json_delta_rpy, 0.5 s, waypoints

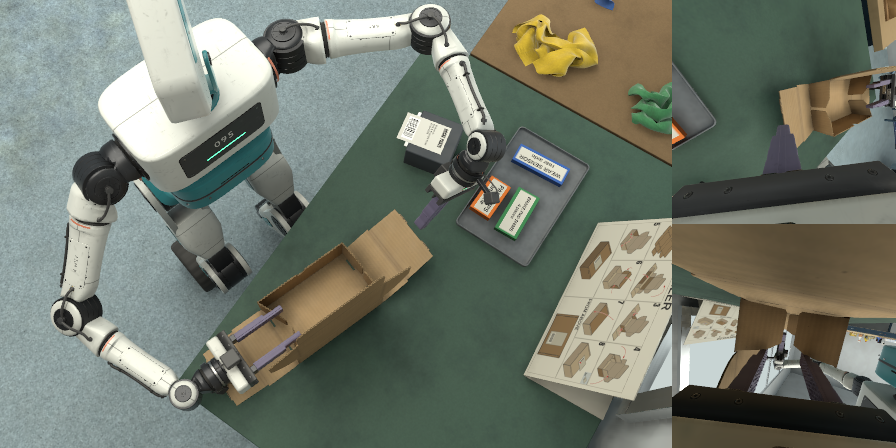R 479 -125 886, 6 100 -4, -100 6 -3, 60. L 500 255 908, -2 -52 -85, -6 -85 52, 0. Base. Camera 773 -208 2346, -26 20 -94, 64 77 -1

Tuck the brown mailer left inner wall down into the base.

{"right": {"position": {"x": -0.5, "y": -1.7, "z": -15.7}, "rotation": {"roll": -1.7, "pitch": 0.7, "yaw": -0.2}, "grip": 0.48}, "left": {"position": {"x": 0.3, "y": -13.9, "z": -80.6}, "rotation": {"roll": -2.9, "pitch": 0.8, "yaw": 0.0}}}
